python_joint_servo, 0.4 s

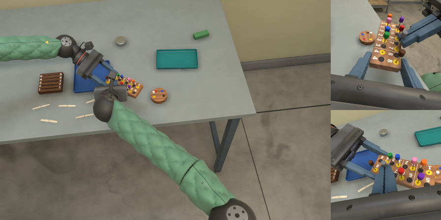R joints 83 7 -93 98 -150 51 66, 764 365 158, 59 63 -51, 73 -69 0, 1. L joints 106 71 -124 98 -20 45 -89, 780 412 127, 25 -83 -49, -96 -29 0, 60. Torso joints 639. Camera 407 -262 1074, 37 37 -85, 68 -73 -2
right.servo_j([1.447, 0.120, -1.621, 1.711, -2.620, 0.882, 1.154])
right.gripper.move(0.001)
left.servo_j([1.849, 1.237, -2.167, 1.704, -0.352, 0.779, -1.552])
left.gripper.move(0.060)
torso.move(0.639)

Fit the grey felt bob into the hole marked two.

right.servo_j([1.506, 0.131, -1.621, 1.715, -2.529, 0.829, 1.101])
right.gripper.move(0.003)
left.servo_j([1.840, 1.225, -2.157, 1.679, -0.343, 0.831, -1.579])
left.gripper.move(0.050)
torso.move(0.638)
